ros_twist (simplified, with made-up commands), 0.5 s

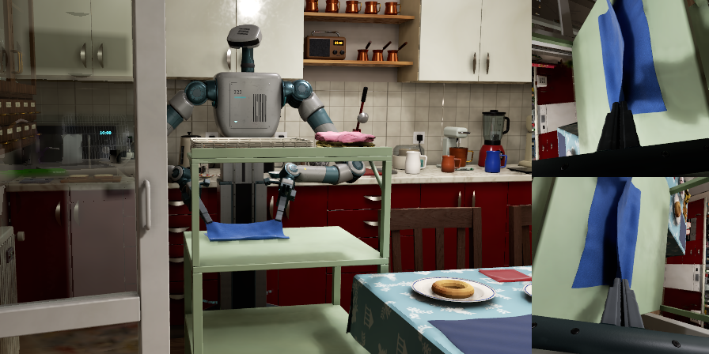R 542 -236 859, 71 35 -61, 65 0 76, 2. L 541 38 858, 71 -34 -62, -66 0 -75, 2. Base. Camera 2793 -467 1301, -97 20 -12, 20 98 1

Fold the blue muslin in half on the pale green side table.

right_twist: {linear: {x: -0.017, y: 0.001, z: -0.011}, angular: {x: -0.01, y: -0.03, z: 0.00}}
right_gripper: {position: 0.001}
left_twist: {linear: {x: -0.015, y: 0.000, z: -0.013}, angular: {x: -0.01, y: -0.03, z: 0.00}}
left_gripper: {position: 0.001}
cmd_vel: {linear: {x: 0.000, y: 0.000}, angular: {z: 0.000}}
